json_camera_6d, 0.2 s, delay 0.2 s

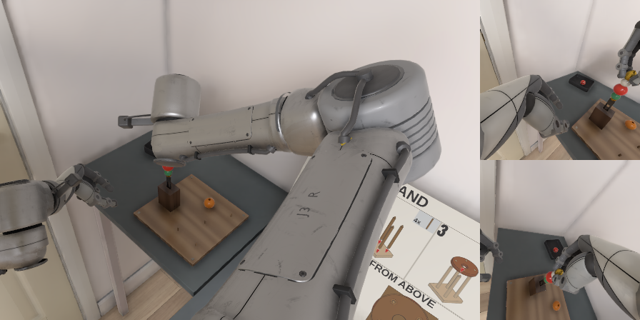R -157 -15 825, -10 74 66, -16 -67 73, 7, tips 17 40 133, 25 63 134, 7 63 135, -11 45 61. L -291 78 843, 53 41 74, 40 65 -65, 15, tips 15 -29 134, 16 -73 136, 7 -47 80, -11 -43 71. Base. Camera 737, 10 -74 -67
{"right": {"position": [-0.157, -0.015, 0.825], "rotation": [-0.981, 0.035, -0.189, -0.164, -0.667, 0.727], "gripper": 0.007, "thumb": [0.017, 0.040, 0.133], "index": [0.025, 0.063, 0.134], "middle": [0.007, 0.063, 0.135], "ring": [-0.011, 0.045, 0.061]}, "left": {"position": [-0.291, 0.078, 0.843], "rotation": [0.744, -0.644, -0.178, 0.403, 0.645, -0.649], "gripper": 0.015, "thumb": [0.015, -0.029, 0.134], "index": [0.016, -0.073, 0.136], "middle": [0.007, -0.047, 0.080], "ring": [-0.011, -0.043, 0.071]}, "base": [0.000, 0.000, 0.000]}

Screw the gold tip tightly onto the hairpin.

{"right": {"position": [-0.161, -0.016, 0.826], "rotation": [-0.740, -0.500, 0.451, 0.666, -0.448, 0.596], "gripper": 0.000, "thumb": [0.017, 0.053, 0.128], "index": [0.024, 0.057, 0.132], "middle": [0.007, 0.055, 0.132], "ring": [-0.011, 0.046, 0.060]}, "left": {"position": [-0.292, 0.077, 0.842], "rotation": [0.744, -0.644, -0.178, 0.403, 0.645, -0.649], "gripper": 0.015, "thumb": [0.015, -0.029, 0.134], "index": [0.016, -0.074, 0.136], "middle": [0.007, -0.047, 0.080], "ring": [-0.011, -0.043, 0.071]}, "base": [0.000, 0.000, 0.000]}
